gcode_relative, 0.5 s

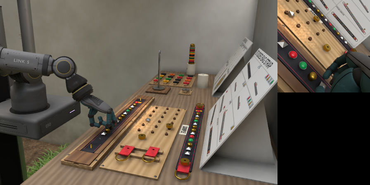R 441 -114 812, -1 3 -100, 100 7 -1, 8, tips 14 25 89, 15 54 90, 5 36 60. Base. Camera 778 -742 1140, -32 91 -28, 94 33 1

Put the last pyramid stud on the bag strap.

G91 G1 X58.0 Y89.9 Z1.6 A10.3 B6.8 C-2.5 S11.9
M100 (thumb) 0.0 -5.5 2.2
M100 (index) -0.1 4.2 1.4
M100 (middle) 0.0 0.1 2.8
